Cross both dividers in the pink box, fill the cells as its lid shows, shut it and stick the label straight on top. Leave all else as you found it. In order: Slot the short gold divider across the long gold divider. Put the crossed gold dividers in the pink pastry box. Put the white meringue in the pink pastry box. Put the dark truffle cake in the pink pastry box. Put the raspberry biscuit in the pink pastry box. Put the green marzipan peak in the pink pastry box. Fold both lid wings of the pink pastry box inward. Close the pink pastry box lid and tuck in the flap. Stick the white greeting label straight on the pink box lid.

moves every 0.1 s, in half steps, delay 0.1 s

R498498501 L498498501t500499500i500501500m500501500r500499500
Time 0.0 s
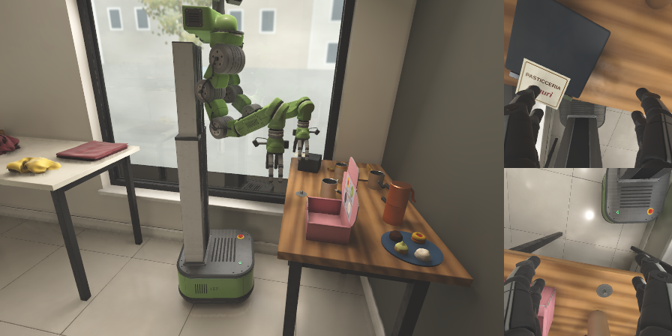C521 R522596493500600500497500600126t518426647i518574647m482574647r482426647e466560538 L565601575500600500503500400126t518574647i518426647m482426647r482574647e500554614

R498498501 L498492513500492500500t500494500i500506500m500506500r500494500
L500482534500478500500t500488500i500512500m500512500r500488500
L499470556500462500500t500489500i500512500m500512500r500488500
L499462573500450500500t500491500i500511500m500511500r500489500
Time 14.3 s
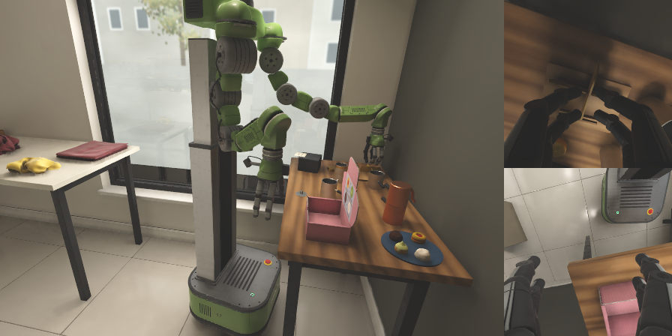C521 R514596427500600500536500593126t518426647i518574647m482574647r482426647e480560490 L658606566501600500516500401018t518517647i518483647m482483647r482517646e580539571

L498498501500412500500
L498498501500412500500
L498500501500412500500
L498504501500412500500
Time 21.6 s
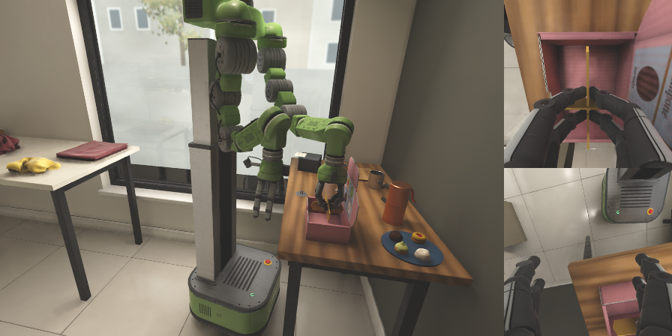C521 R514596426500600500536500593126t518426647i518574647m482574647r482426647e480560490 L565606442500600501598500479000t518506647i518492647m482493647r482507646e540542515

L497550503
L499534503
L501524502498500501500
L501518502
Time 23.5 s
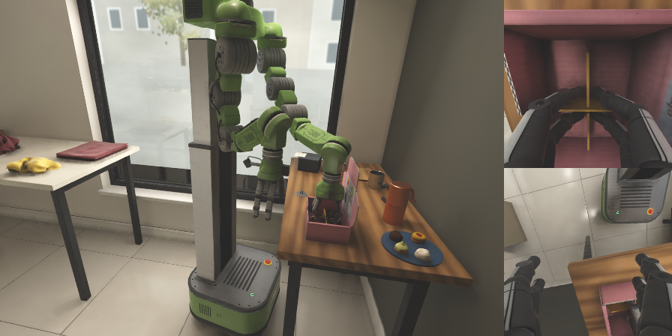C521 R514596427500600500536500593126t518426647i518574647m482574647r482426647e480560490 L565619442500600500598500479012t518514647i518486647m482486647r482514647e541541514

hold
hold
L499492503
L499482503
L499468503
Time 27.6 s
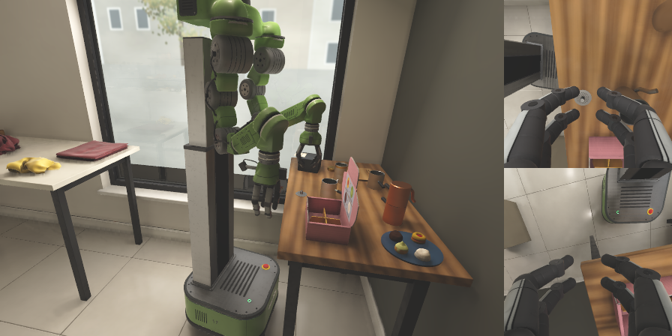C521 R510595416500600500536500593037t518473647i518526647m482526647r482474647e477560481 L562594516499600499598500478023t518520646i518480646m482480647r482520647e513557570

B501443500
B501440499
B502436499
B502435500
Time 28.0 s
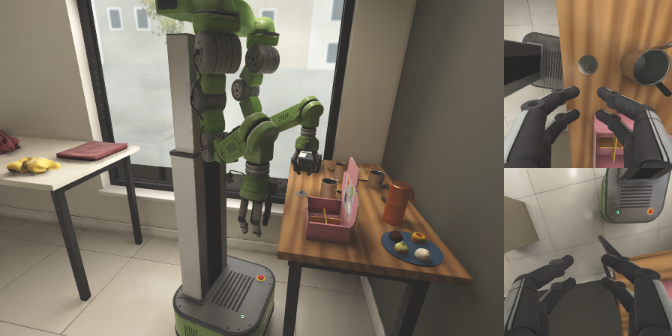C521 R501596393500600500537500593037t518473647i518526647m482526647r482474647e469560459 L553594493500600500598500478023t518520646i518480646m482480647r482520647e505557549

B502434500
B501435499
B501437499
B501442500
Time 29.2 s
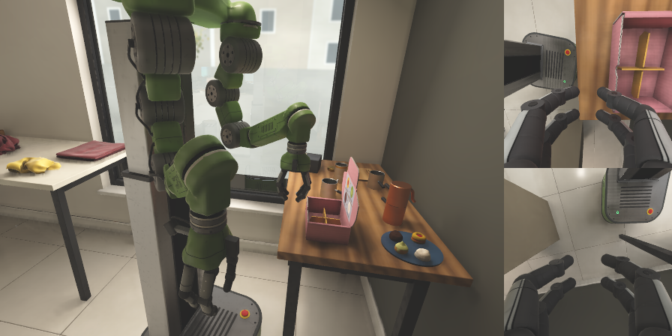C521 R482596340500600501537499593037t518473647i518526647m482526647r482474647e448560404 L534594439500600500598500478023t518520646i518480646m482480647r482520647e484557493

B499494514
B499488523
B499483531
B499479538
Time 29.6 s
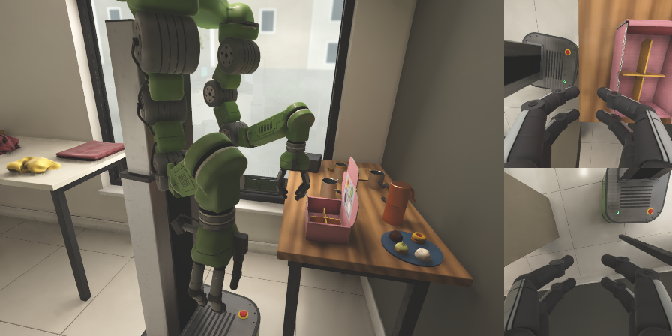C521 R486595340500600500532500595037t518473647i518526647m482526647r482474647e449560401 L533594442499600499598500483023t518520646i518480646m482480647r482520647e482557492

B498476545
B498472552
B498469559
B498466564
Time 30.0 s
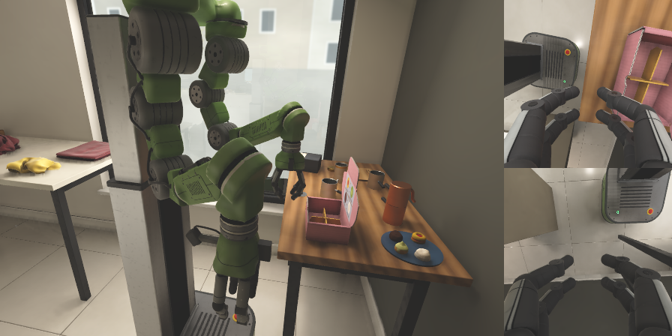C521 R496596335500600500519500598037t518473647i518526647m482526647r482474647e451560393 L529594442500600500600500496023t518520646i518480646m482480647r482520647e473557486

B498463569
B498460574
B499458579
B499457582
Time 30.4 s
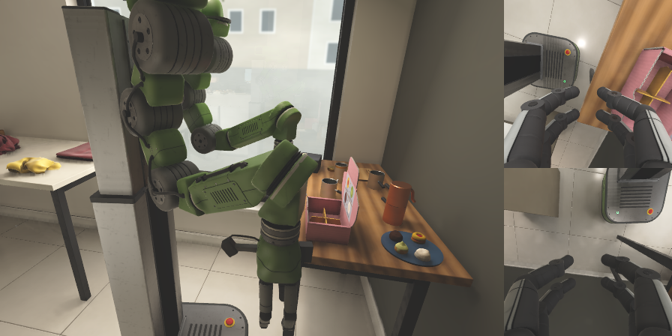C521 R512595332500600500499500600037t518473647i518526647m482526647r482474647e457560380 L523594444500600499599500516023t518520646i518480646m482480647r482520647e459557476

B499455585
B498454586
B499454588
B499453589
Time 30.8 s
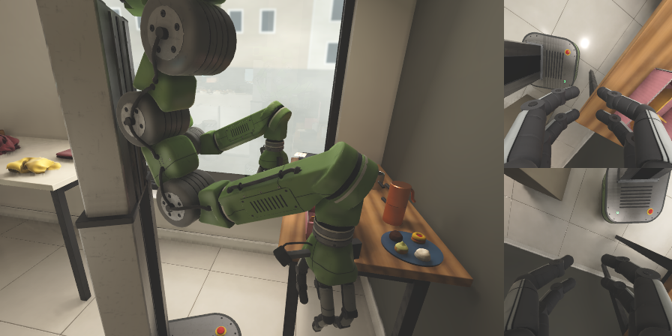C521 R533596333500600500475500597037t518473647i518526647m482526647r482474647e467560366 L516594444500600499592500540023t518520646i518480646m482480647r482520647e447557460

B499453588
B498454586
B499455585
B499457582
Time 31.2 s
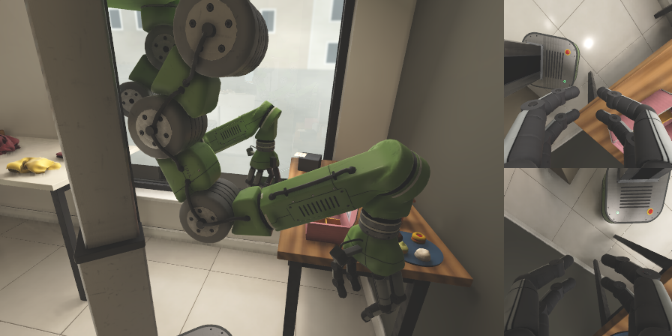C521 R553596339500600500452500588037t518473647i518526647m482526647r482474647e481560355 L509594442500600500579500561023t518520646i518480646m482480647r482520647e438557441

B499458579
B498461575
B498463570
B498466564
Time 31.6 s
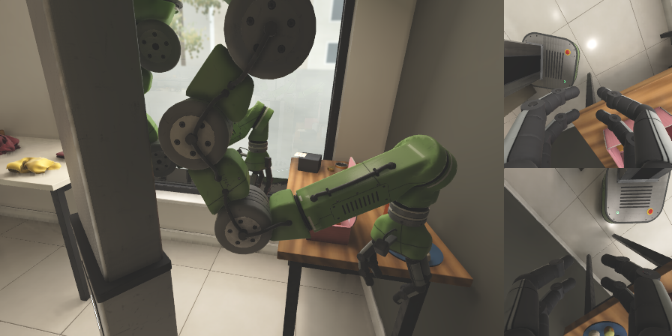C521 R569596349500600500433500575037t518473647i518526647m482526647r482474647e496560348 L503594440500600500563500577023t518520646i518480646m482480647r482520647e434557422

B498469558
B498472553
B499476546
B499480538
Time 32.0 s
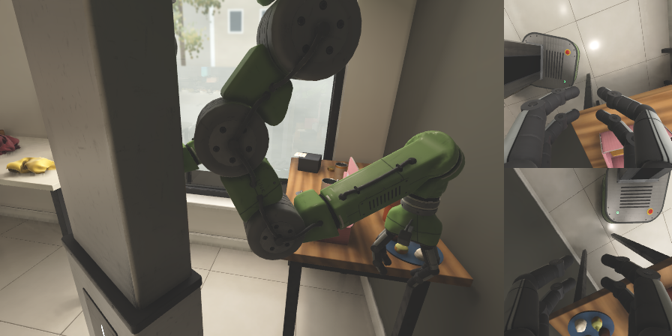C521 R579596358500600500422500563037t518473647i518526647m482526647r482474647e507560345 L499594437500600500550500587023t518520646i518480646m482480647r482520647e434557407

B499484530
B499488523
B499492515
hold
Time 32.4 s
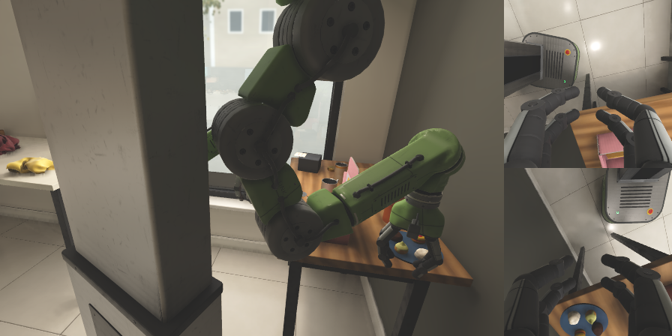C521 R584596363499600500417500556037t518473647i518526647m482526647r482474647e514560344 L498594435500600500542500591023t518520646i518480646m482480647r482520647e435557399

hold
hold
hold
hold
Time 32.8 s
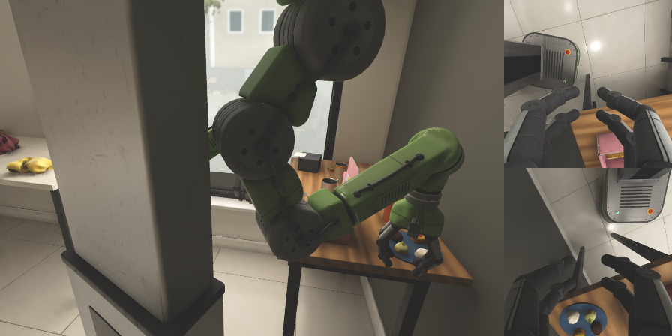C521 R584596363500600500417500556037t518473647i518526647m482526647r482474647e515560344 L497594435500600500542500591023t518520646i518480646m482480647r482520647e435557398

hold
hold
R521508518500502500500
R547516541500508500500e550506514
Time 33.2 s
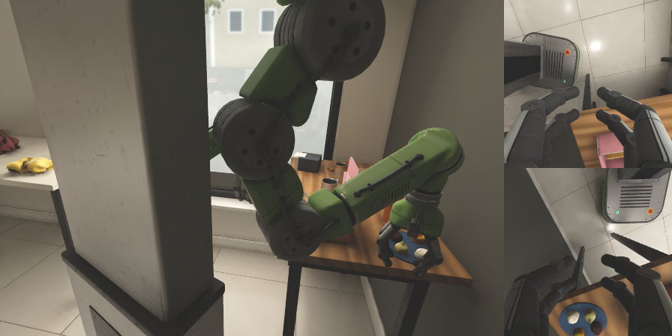C521 R584596364500600500417500556037t518473647i518526647m482526647r482474647e515560344 L498594435500600500542500591023t518520646i518480646m482480647r482520647e435557398

R568524565500518500500e573500525
R578524580500532500500e584500533
R581516594501548497500
R579504601501562497500
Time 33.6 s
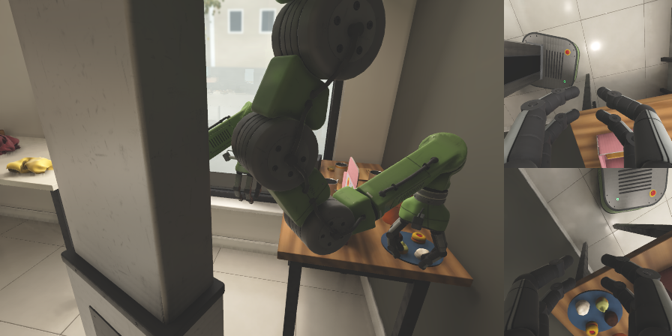C521 R599601377499600499427500569037t518473647i518526647m482526647r482474647e529561349 L497594435500600500542500591023t518520646i518480646m482480647r482520647e435557398

R577492606501566497500
R573488607501564497500
R568484605503562497500
R560480600503558497500
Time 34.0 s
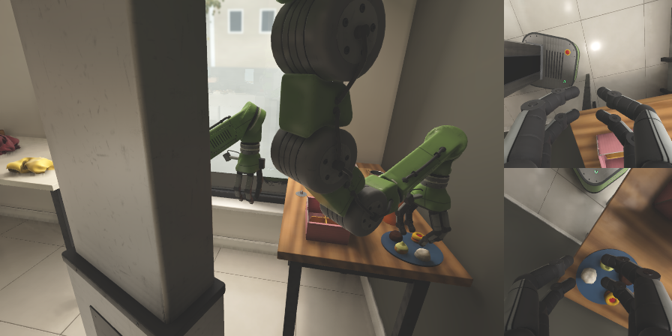C521 R615600399499600499464501593037t518473647i518526647m482526647r482474647e549560361 L498594435500600500542500591023t518520646i518480646m482480647r482520647e435557398

R547480583502546499500
R531484563502534499500
R515490535502520499500
hold
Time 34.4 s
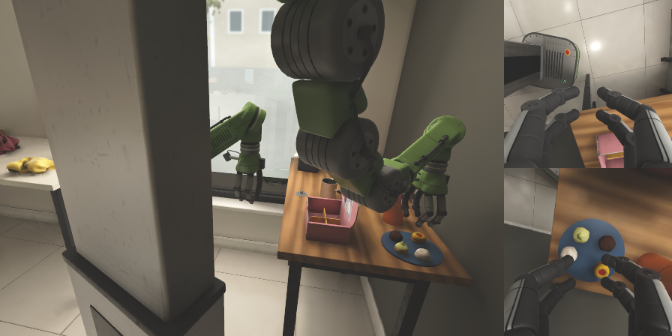C521 R624597415499600499494501600037t518473647i518526647m482526647r482474647e562553373 L498594435500600500542500591023t518520646i518480646m482480647r482520647e435557398

hold
hold
hold
hold
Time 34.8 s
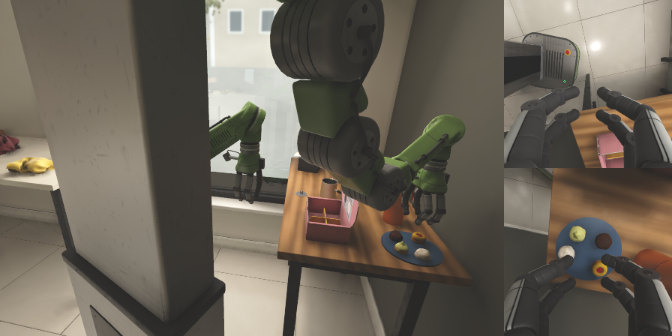C521 R624597415500600500495500600037t518473647i518526647m482526647r482474647e563553373 L498594435500600500542500591023t518520646i518480646m482480647r482520647e435557398

hold
R497498499
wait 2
R498506488502514499500
R500516477500530500500
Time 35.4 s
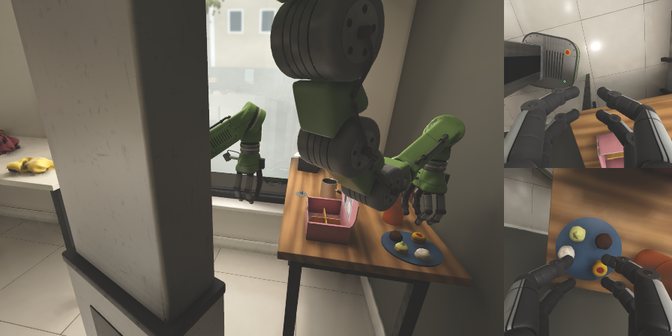C521 R624597415500600500495500600037t518473647i518526647m482526647r482474647e562553373 L498594435500600500542500591023t518520646i518480646m482480647r482520647e435557398

R502526465500544500500
R505532460499552498500
R504534458499556498500
R502532459500554500500
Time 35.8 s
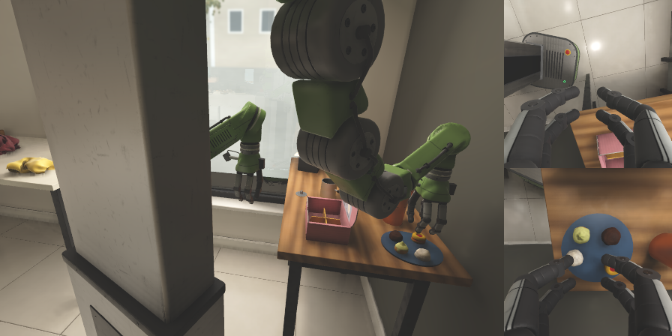C521 R625602409500600500523500597037t518473647i518526647m482526647r482474647e561556370 L498594435500600500542500591023t518520646i518480646m482480647r482520647e435557398

R501526468500544500500
R501518474500532500500
R500508487500516500500
hold
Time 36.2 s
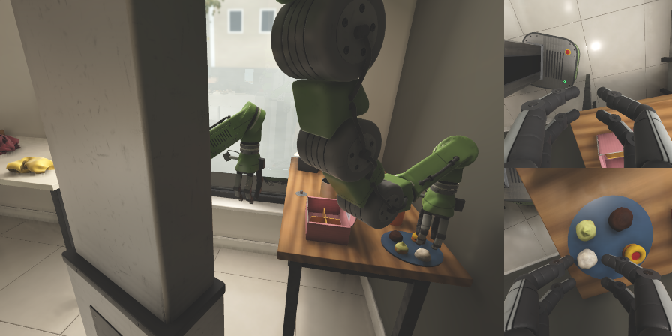C521 R626608402500600500552500585037t518473647i518526647m482526647r482474647e559559366 L498594435500600500542500591023t518520646i518480646m482480647r482520647e435557398

hold
R497498499
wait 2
R497520499
R497542499
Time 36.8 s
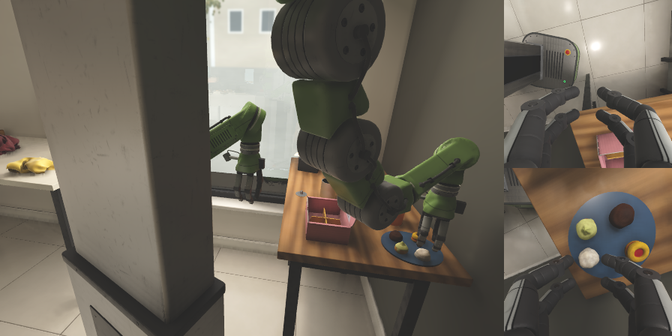C521 R626608401500600500554500584037t518473647i518526647m482526647r482474647e559559366 L498594435500600500542500591023t518520646i518480646m482480647r482520647e435557398

R497552499
R498544501
R498532501
R497522499
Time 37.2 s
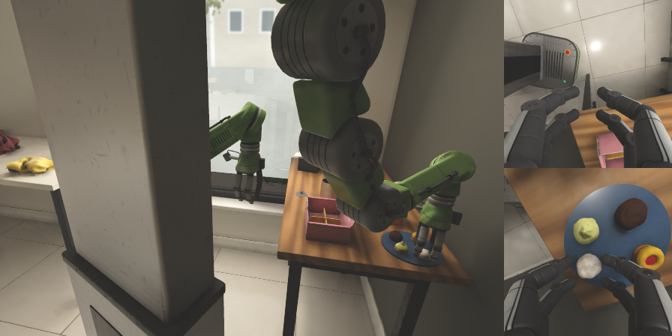C521 R626618401499600500554501584037t518473647i518526647m482526647r482474647e558560365 L498594435500600500542500591023t518520646i518480646m482480647r482520647e435557398

R497510499
hold
hold
hold
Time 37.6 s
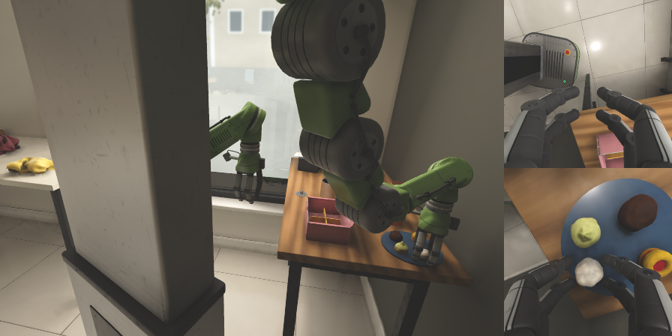C521 R626621402500600500554500584037t518473647i518526647m482526647r482474647e558561365 L498594435500600500542500591023t518520646i518480646m482480647r482520647e435557398

hold
Rt500503500i500497500m500497500r500503500
Rt500505500i500495500m500495500r500505500
Rt500505500i500495500m500495500r500505500
Rt500505500i500494500m500494500r500506500
Rt500505500i500494500m500494500r500506500
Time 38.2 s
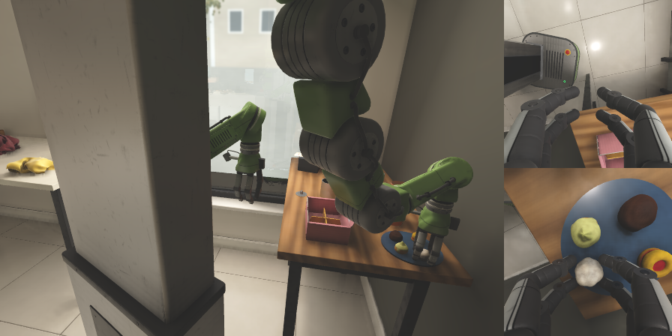C521 R626621402500600500554500584028t518478647i518522647m482522647r482478647e558561365 L498594435500600500542500591023t518520646i518480646m482480647r482520647e435557398

Rt500505500i500495500m500495500r500505500
Rt500505500i500494500m500494500r500506500
Rt500502499i500497499m500497499r500503499
R497496499t500503499i500494498m500493498r500506498
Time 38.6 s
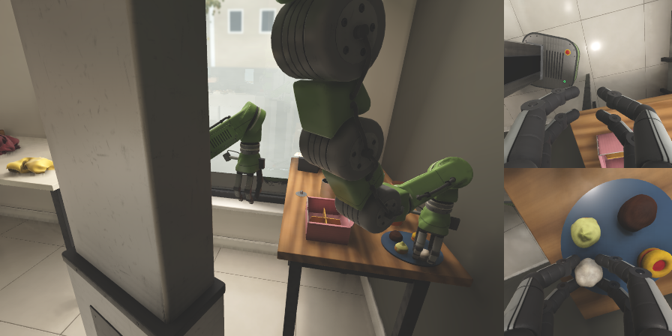C521 R626621402500600500554500584019t518483647i518517647m482518648r482483647e558561365 L498594435500600500542500591023t518520646i518480646m482480647r482520647e435557398

R497482499m500493497
R497466499i500496498m500494498
R498450501t500502499r500505498
R497446499500502500500m500496498
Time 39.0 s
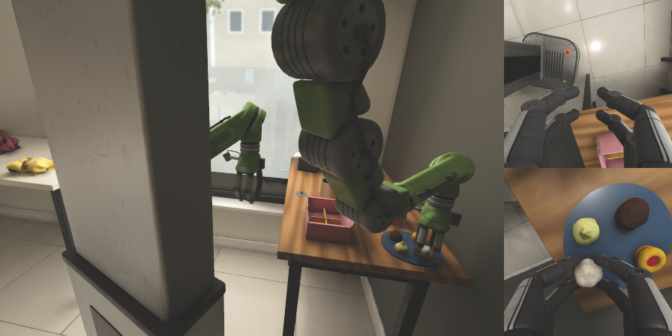C521 R626616401500600500554500584016t519483647i518515646m482516647r482483647e558560365 L498594435500600500542500591023t518520646i518480646m482480647r482520647e435557398

R497462499
R497484499500500500500
hold
hold
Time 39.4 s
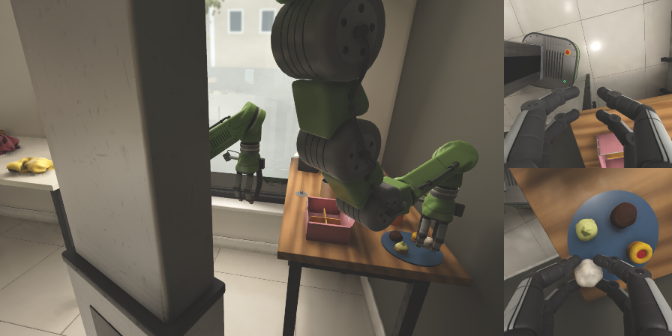C521 R626610401500600500555500584016t519483646i518515646m482516646r482484646e558560366 L498594435500600500542500591023t518520646i518480646m482480647r482520647e435557398

R489474517
R481446535500498500500
R472418551500496500500
R464404560500494500500
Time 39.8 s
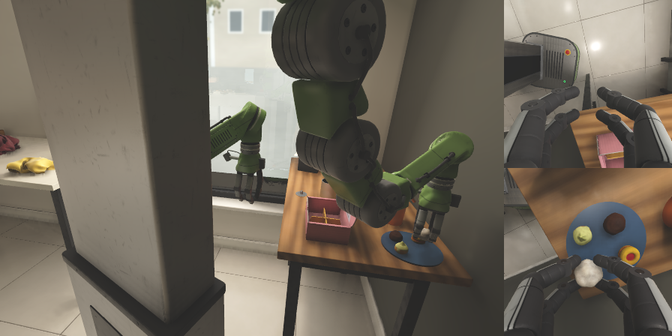C521 R624603406500600500554500584015t519484646i518515646m482516646r482484646e559559367 L498594435500600500542500591023t518520646i518480646m482480647r482520647e435557398

R461396567500494500500
R459396568500494500500i500498500
R457394569500494500500
R454396568499492503500
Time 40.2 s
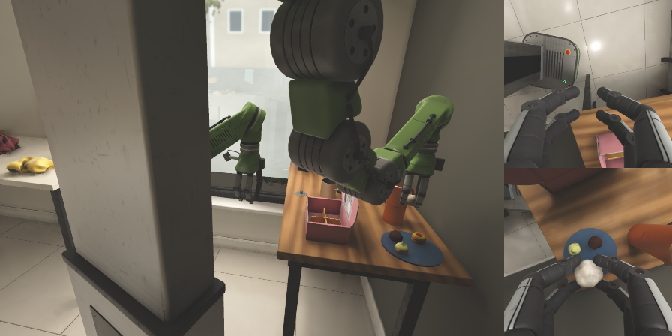C521 R616583420501600500550499586015t519484646i518515646m482516646r482484646e559550375 L498594435500600500542500591023t518520646i518480646m482480647r482520647e435557398

R449398570501492502500
R442402570500490500500i500498499
R434410571500490500500
R426416572500490500500
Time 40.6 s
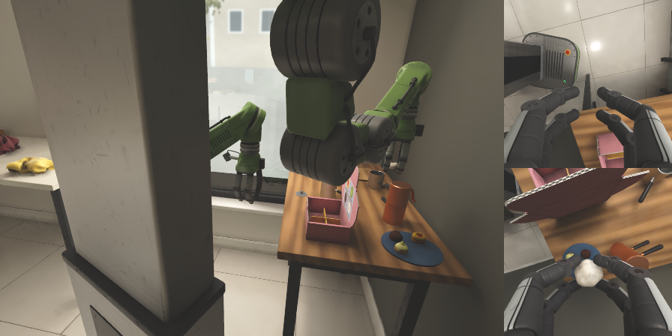C521 R606563434500600499544500590015t519484646i518515646m482516646r482484646e557530381 L498594435500600500542500591023t518520646i518480646m482480647r482520647e435557398

R415432571501488502500
R405450566501486502500
R393482556503484501500e451462511 Le500502500
R387514541502484499500
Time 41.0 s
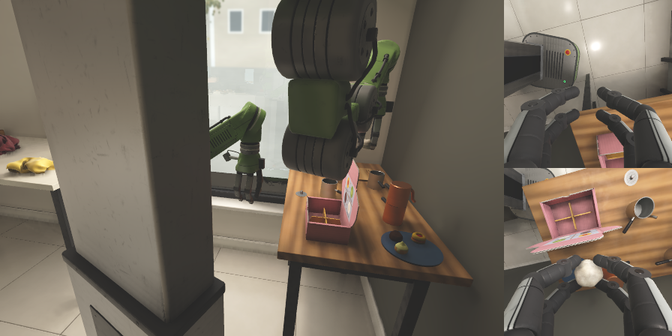C521 R588550449500600499536501593015t519484646i518515646m482516646r482484646e550516388 L498594435500600500542500591023t518520646i518480646m482480647r482520647e435557398

R394552519500486500500
R410580499501486502500
R429600479501488502500
R443610467501490502500m500497500
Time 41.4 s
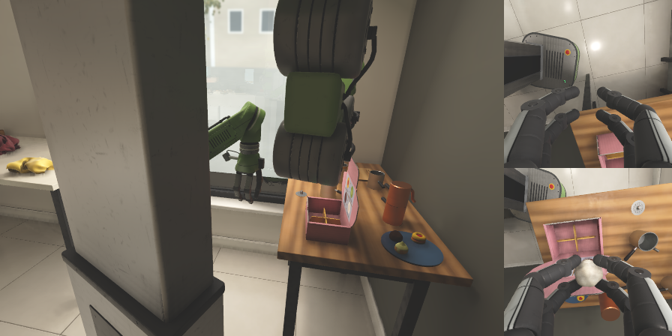C521 R567562453500600500526500596015t519484646i518515646m482516646r482484646e539521386 L497594435500600500542500591023t518520646i518480646m482480647r482520647e435557398

R455614457501490502500
R464616454500492500500
R473612450500494500500m500497499
R480606450500494500500e480558444
